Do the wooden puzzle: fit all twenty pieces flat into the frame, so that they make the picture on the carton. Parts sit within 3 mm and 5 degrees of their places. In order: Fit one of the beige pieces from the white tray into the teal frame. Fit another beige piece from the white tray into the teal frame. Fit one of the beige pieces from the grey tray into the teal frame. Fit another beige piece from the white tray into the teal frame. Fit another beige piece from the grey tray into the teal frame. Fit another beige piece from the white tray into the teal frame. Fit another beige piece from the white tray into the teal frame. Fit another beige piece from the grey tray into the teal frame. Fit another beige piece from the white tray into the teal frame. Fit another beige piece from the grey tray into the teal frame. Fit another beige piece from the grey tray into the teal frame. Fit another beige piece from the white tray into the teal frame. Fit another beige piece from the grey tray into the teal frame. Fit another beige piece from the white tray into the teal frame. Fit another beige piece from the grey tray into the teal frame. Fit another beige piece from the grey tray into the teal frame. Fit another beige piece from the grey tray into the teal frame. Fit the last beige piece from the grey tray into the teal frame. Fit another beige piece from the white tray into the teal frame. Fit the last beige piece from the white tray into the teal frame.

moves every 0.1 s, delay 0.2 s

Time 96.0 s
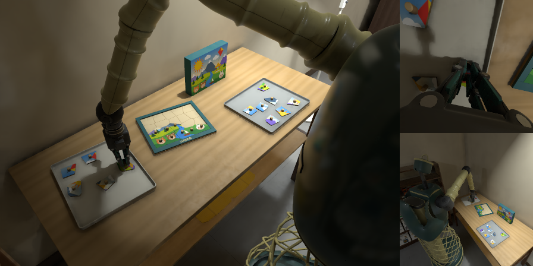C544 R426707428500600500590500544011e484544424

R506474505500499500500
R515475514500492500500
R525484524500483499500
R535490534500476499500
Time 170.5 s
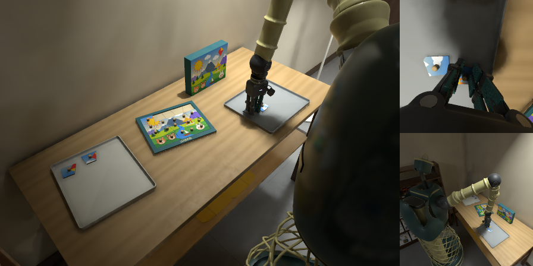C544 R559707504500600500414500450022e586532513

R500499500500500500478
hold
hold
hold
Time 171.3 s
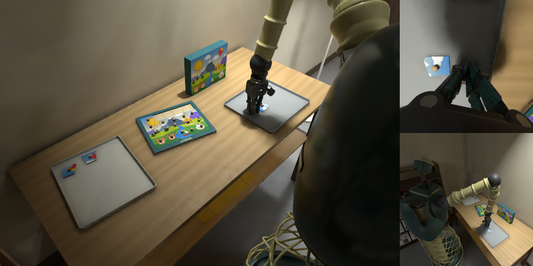C544 R559706504500600500414500450010e584530511

R476487496500519500500e478489487
R468492498500529500500e486497494
R462494499500536500500e491500498
R458494498500538500500e490501498
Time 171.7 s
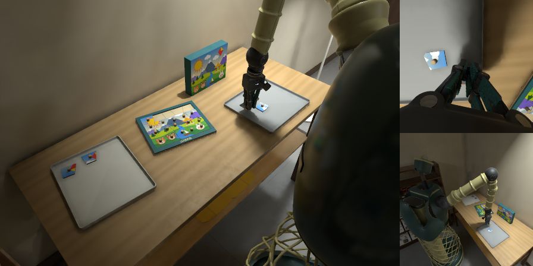C544 R551698503500600500405500469010e574523505

R457494497500538500500
R459494496500538500500
R459494497500538501500
R458496497500538501500e470500489
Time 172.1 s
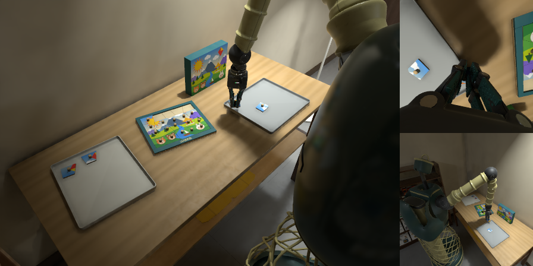C544 R533696503501600500403501526010e567523503

R458497498500538500500e469501488
R458498498500539500500e468501487
R459498497501539500500e468502486
R459499497501538501500e467502484
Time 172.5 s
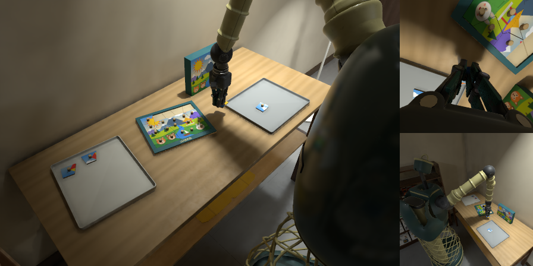C544 R515694501501600500434501575010e553524497

R459499497500538501500
R458500497500539501500
R459501498500538500500
R459502498500538500500
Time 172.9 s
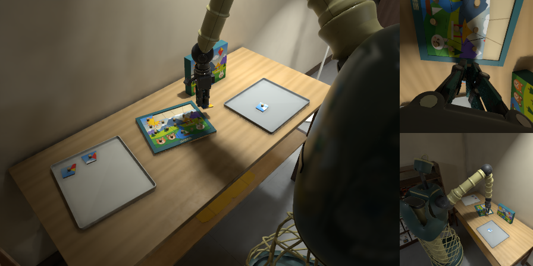C544 R497694500500600500487500599010e538525490

R459502497501538501500
R459503497501538501500
R458504497500538500500
R458505497500538500500
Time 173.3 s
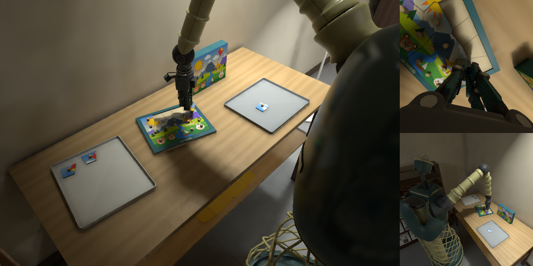C544 R479695499500600500544500590010e523529480

R460505498501538501500
R464505498501535501500e474514480
R470505498500529501500e479513484
R479505498500522500500e483511487
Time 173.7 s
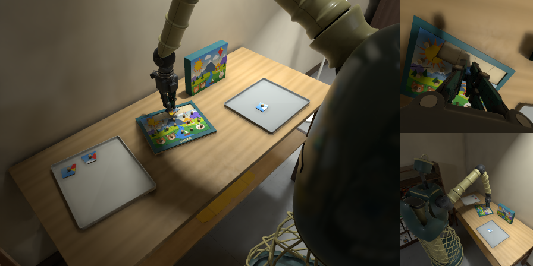C544 R461698498501600500586500551010e510535470

R485504499500514500500e489508491
R492502499500507501500
R497501500500503501500
hold
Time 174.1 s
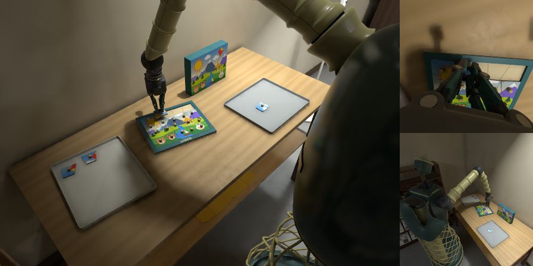C544 R452700497500600500597500524010e504539466

hold
hold
R500505500
R500510500500501500500
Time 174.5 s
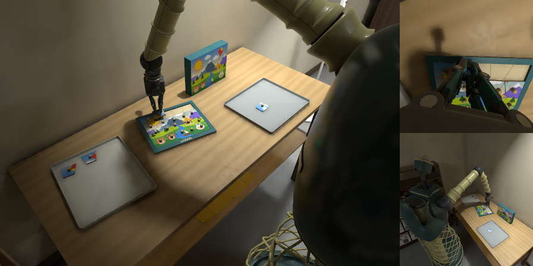C544 R452700497500600500597500523010e504539466

R500511500
R500508499
R500505499
R500503500
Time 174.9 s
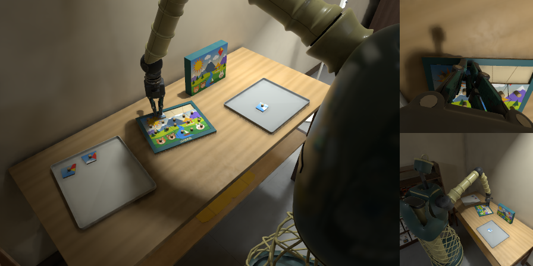C544 R452704498500600499598500522010e503542466

R500503500
hold
R500501500
hold
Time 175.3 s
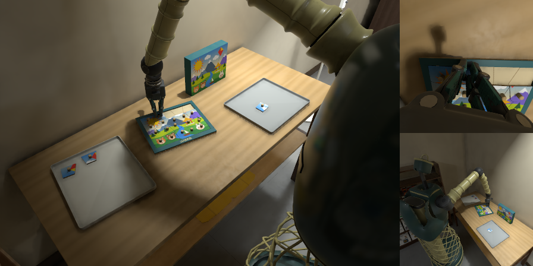C544 R452705498500600500598500522010e503544467

hold
R500501499501500500515
R500501499501500500512
hold
hold
